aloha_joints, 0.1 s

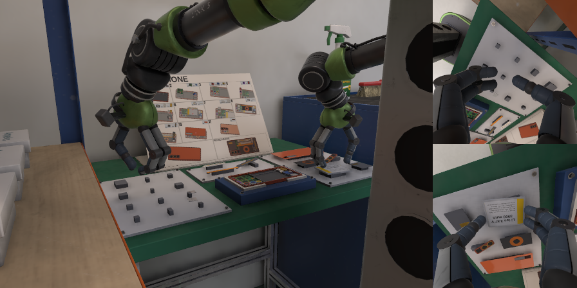R joints -21 -20 93 -33 -95 -56, 283 -205 39, 0 2 -100, 16 99 2, 65, tips 0 -42 146, 12 40 147, -12 40 147. L joints 16 -32 109 -15 -39 -158, 296 299 85, 0 0 -100, 87 50 0, 22, tips 0 20 129, 12 -20 131, -12 -19 131. Torso joints 824. Base. Camera -282 428 271, 87 -44 -23, -46 -89 -2
[0.274, -0.554, 1.901, -0.253, -0.679, -2.750, 0.18, 0.000, 0.020, 0.129, 0.012, -0.020, 0.131, -0.012, -0.019, 0.131, -0.368, -0.341, 1.632, -0.577, -1.665, -0.983, 0.52, 0.000, -0.042, 0.146, 0.012, 0.040, 0.147, -0.012, 0.040, 0.147, 0.824, 0.000, 0.000, 0.000]

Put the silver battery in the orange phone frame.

[0.274, -0.554, 1.901, -0.254, -0.679, -2.749, 0.18, 0.000, 0.020, 0.130, 0.012, -0.020, 0.131, -0.012, -0.019, 0.131, -0.370, -0.331, 1.590, -0.575, -1.637, -0.963, 0.52, 0.000, -0.042, 0.146, 0.012, 0.040, 0.147, -0.012, 0.040, 0.146, 0.824, 0.000, 0.000, 0.000]
